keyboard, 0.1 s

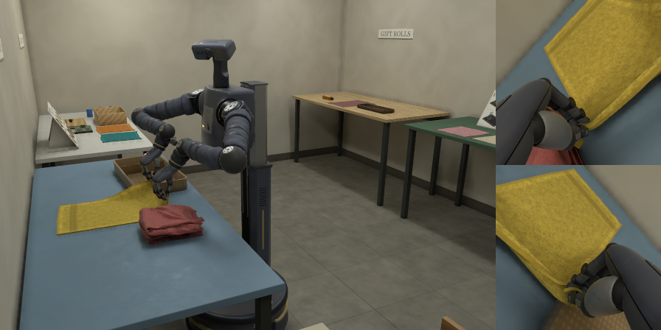R -439 633 1857, 4 100 3, -81 5 -58, 0, tips 14 39 124, 22 51 126, 3 50 126, -12 47 122, -28 48 109. L -345 634 1642, 5 100 0, 97 -5 23, 0, tips 14 -40 125, 22 -52 126, 5 -53 126, -12 -47 122, -27 -49 109. Base. Camera 724, 0 30 96, 100 1 0

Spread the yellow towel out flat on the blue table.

R> d2 s2 e1 L> d1 s3
